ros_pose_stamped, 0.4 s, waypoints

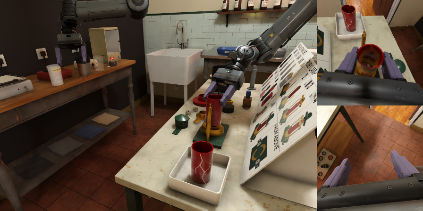R 455 -474 250, 44 37 -82, 64 -77 0, 94. L 402 145 146, 77 -28 -57, -34 -94 0, 55. Base. Camera 1062 279 415, -80 -44 -40, -46 89 -4
right_pose: {position: {x: 0.4549, y: -0.4744, z: 0.2505}, orientation: {x: -0.897, y: -0.325, z: -0.281, w: 0.102}}
right_gripper: {position: 0.0940}
left_pose: {position: {x: 0.4017, y: 0.1449, z: 0.1458}, orientation: {x: 0.872, y: -0.154, z: 0.457, w: 0.079}}
left_gripper: {position: 0.0554}
base: {forward: 0.0000, left: 0.0000, turn_left: 0.000}

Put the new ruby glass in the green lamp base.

right_pose: {position: {x: 0.4547, y: -0.4746, z: 0.2504}, orientation: {x: -0.897, y: -0.325, z: -0.281, w: 0.102}}
left_pose: {position: {x: 0.4017, y: 0.1449, z: 0.1378}, orientation: {x: 0.872, y: -0.154, z: 0.457, w: 0.079}}
left_gripper: {position: 0.0495}
base: {forward: 0.0000, left: -0.0002, turn_left: 0.000}
